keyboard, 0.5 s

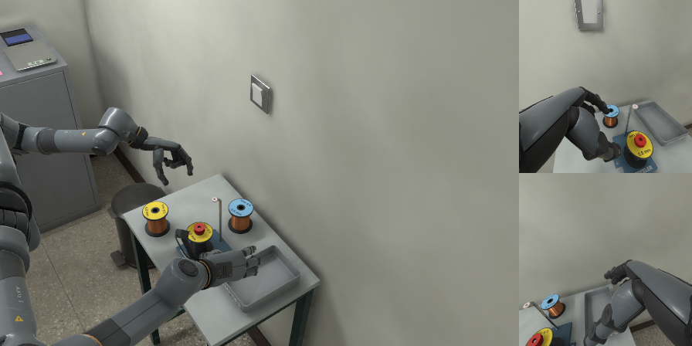R -26 930 736, -6 69 72, 100 -1 10, 96, tips 17 -13 122, 29 106 123, 6 107 125, -18 107 121. L -188 944 1028, 35 81 -46, -82 3 -58, 37, tips 17 -9 124, 27 -83 125, 6 -44 75, -13 -40 67. Camera 1184, 3 67 74, 100 -5 0

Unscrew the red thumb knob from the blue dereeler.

L> d39 f76 s65 i1 e4 j7 x5 thumb 0 -2 0 index 0 2 0
